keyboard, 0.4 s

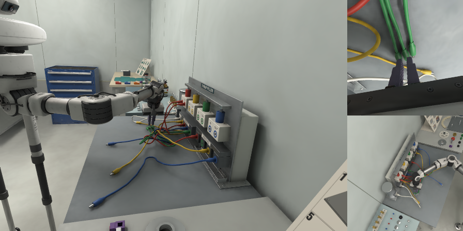R -105 400 1045, -12 94 32, -94 0 -34, 9. Base. Camera 1240, 2 32 95, 100 -5 0

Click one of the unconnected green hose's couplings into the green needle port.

> d2 r10 w3 z20
